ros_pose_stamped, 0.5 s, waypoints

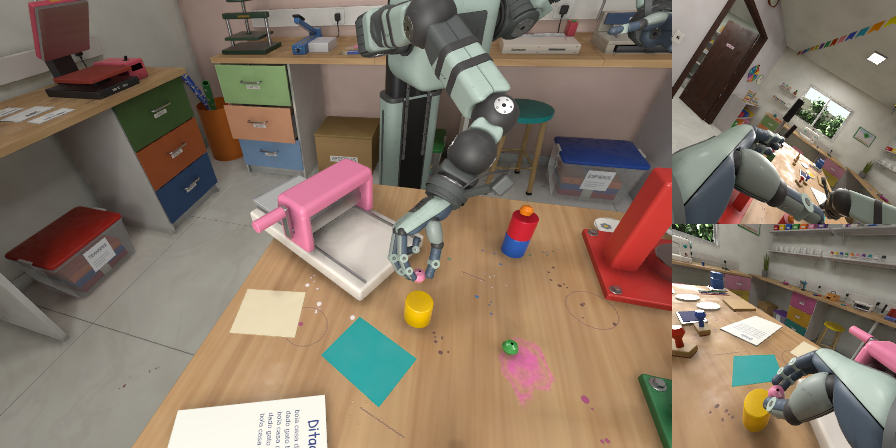R 673 -402 865, 55 -16 -82, -21 -98 5, 16, tips 13 24 104, 20 51 105, 5 54 105, -8 34 53. L 511 96 1107, 7 -100 -2, -99 -7 -11, 81, tips 13 10 103, 18 -89 104, 3 -89 105, -11 -90 102. Camera 961 -601 1246, -75 20 -64, 31 95 -7
right_pose: {position: {x: 0.6732, y: -0.4020, z: 0.8650}, orientation: {x: 0.948, y: -0.095, z: 0.298, w: 0.056}}
right_gripper: {position: 0.0157}
right_thumb: {thumb_x: 0.0131, thumb_y: 0.0241, thumb_z: 0.1044}
right_index: {index_x: 0.0199, index_y: 0.0510, index_z: 0.1047}
right_middle: {middle_x: 0.0054, middle_y: 0.0537, middle_z: 0.1054}
right_ring: {ring_x: -0.0082, ring_y: 0.0338, ring_z: 0.0534}
left_pose: {position: {x: 0.5106, y: 0.0960, z: 1.1072}, orientation: {x: 0.493, y: -0.515, z: 0.540, w: 0.448}}
left_gripper: {position: 0.0806}
left_thumb: {thumb_x: 0.0126, thumb_y: 0.0103, thumb_z: 0.1033}
left_index: {index_x: 0.0178, index_y: -0.0890, index_z: 0.1043}
left_middle: {middle_x: 0.0033, middle_y: -0.0895, middle_z: 0.1053}
left_ring: {ring_x: -0.0106, ring_y: -0.0901, ring_z: 0.1021}

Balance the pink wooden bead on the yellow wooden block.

right_pose: {position: {x: 0.6925, y: -0.4067, z: 0.8499}, orientation: {x: 0.948, y: -0.095, z: 0.298, w: 0.056}}
right_gripper: {position: 0.0119}
right_thumb: {thumb_x: 0.0129, thumb_y: 0.0274, thumb_z: 0.1046}
right_index: {index_x: 0.0199, index_y: 0.0508, index_z: 0.1046}
right_middle: {middle_x: 0.0053, middle_y: 0.0512, middle_z: 0.1046}
right_ring: {ring_x: -0.0082, ring_y: 0.0338, ring_z: 0.0533}
left_pose: {position: {x: 0.5108, y: 0.0960, z: 1.1071}, orientation: {x: 0.492, y: -0.515, z: 0.540, w: 0.448}}
